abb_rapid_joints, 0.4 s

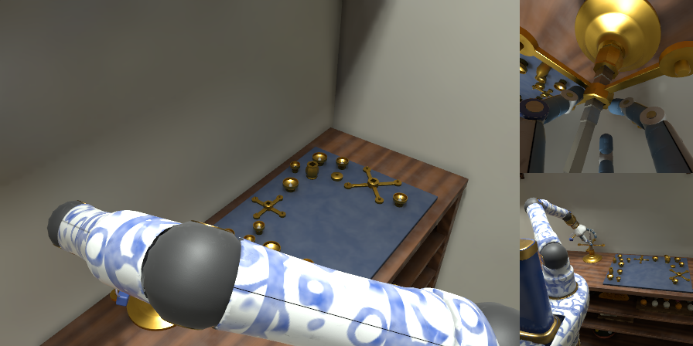R joints -46 61 -48 78 9 48 -6, 648 48 129, 23 -51 -83, 94 34 5, 49, tips 0 -37 150, 7 7 147, -44 25 147. Torso joints 585. Base. Camera 54 382 802, 53 -60 -60, -77 -64 -3
MoveAbsJ [-45.5,60.6,-47.7,78.3,8.7,48.0,-6.3], vmax, fine, tool0;
g_MoveTo 49.0;
Set_thumb [0.0,-36.9,149.6];
Set_index [7.3,7.0,147.1];
Set_middle [-43.8,25.0,147.0];
Set_torso [585.5];
Set_base [0.0,0.0,0.0];

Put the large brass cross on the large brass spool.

MoveAbsJ [-45.3,61.5,-47.3,78.3,8.9,47.2,-5.9], vmax, fine, tool0;
g_MoveTo 34.0;
Set_thumb [0.0,-27.2,147.6];
Set_index [1.5,-6.2,140.9];
Set_middle [-44.1,25.1,147.0];
Set_base [0.1,0.1,0.0];
